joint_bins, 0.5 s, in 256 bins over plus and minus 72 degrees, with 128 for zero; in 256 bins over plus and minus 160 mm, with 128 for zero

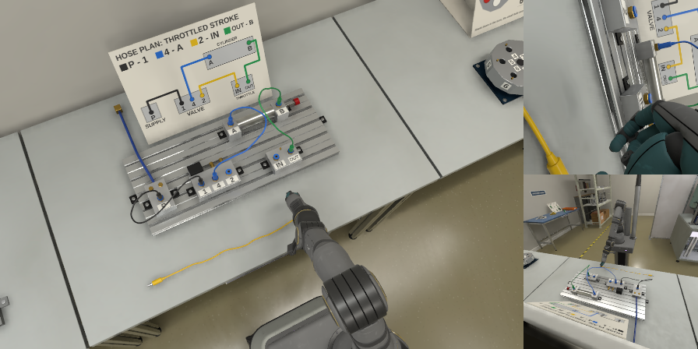R joints -29 23 -31 135 -152 17 138, 458 -68 897, 5 -46 -89, 99 13 -1, 13, tips 14 21 90, 14 58 92, 5 37 62. Torso joints 582. Camera 191 247 2048, 32 -21 -92, -44 -89 4

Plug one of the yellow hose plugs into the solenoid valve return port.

204 129 195 128 120 132 116 43 128 128 128 128 128 128 128 128 128 128
